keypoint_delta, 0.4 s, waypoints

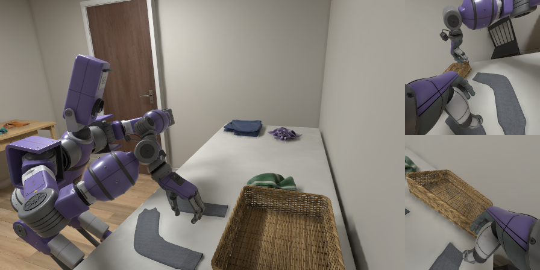R -68 445 639, 1 100 0, 94 -1 -33, 47, tips 15 16 124, 21 78 125, 4 78 125, -13 78 122. L -208 447 895, 6 99 -10, -51 11 86, 47, tips 15 -16 124, 21 -78 125, 4 -78 125, -12 -78 121. Base. Camera 1393, -1 30 95, 100 5 0

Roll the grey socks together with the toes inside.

R553585478489495514481504497t500500500i500500500m500501500r500500499 L487583504511499506474500491t500500500i500500500m500500499r500501500
